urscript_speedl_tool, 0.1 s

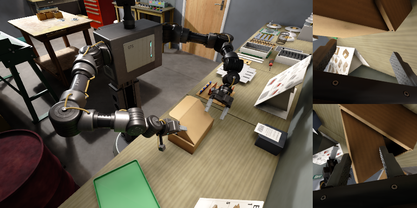R 106 643 524, 66 63 41, -74 63 23, 52. L 307 642 637, -44 67 -60, 86 50 -8, 96. Base. Camera 776, -1 66 75, 100 1 0

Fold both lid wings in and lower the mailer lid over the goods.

speedl(in_tool([0.000, 0.000, 0.000, 0.00, 0.00, 0.00]), a=5) # right
rq_move(136) # right
speedl(in_tool([0.049, 0.003, 0.088, 0.08, 0.00, -0.39]), a=5) # left
rq_move(31) # left
set_base([0.000, 0.000, 0.00])
